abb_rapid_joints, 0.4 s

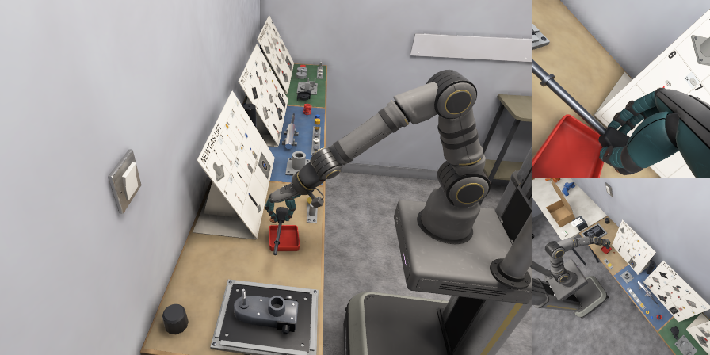R joints -4 17 6 115 -38 16 46, 523 72 86, 0 -1 -100, 100 -4 0, 19, tips 13 22 105, 21 52 105, 6 57 105. Torso joints 450. Base. Camera 463 838 807, 10 -79 -61, -99 -14 1
MoveAbsJ [-4.5,16.6,6.4,114.5,-37.5,16.0,45.7], vmax, fine, tool0;
g_MoveTo 19.4;
Set_thumb [12.9,22.1,104.6];
Set_index [20.8,51.7,105.2];
Set_middle [5.9,56.6,105.3];
Set_torso [450.1];
Set_base [0.0,0.0,0.0];

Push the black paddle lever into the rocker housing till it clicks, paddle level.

MoveAbsJ [-24.2,26.4,-2.2,108.3,-52.0,17.2,70.6], vmax, fine, tool0;
g_MoveTo 4.5;
Set_thumb [14.8,39.8,99.4];
Set_index [19.2,43.7,102.5];
Set_middle [5.3,48.1,102.4];
